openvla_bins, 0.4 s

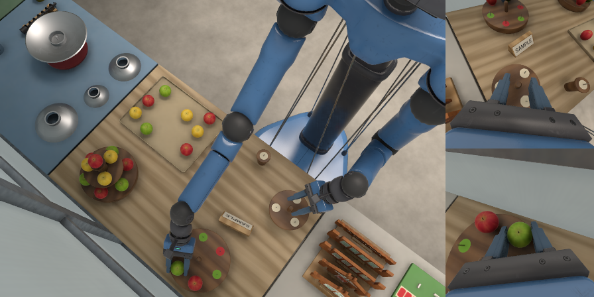R -150 401 1260, -11 90 42, -99 -15 5, 47. L 237 189 1247, -67 38 65, -21 -92 32, 40. Base. Camera 1373, 0 -33 -94

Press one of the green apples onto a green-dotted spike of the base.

128 128 128 128 128 128 166 128 128 128 128 128 128 110 128 128 128
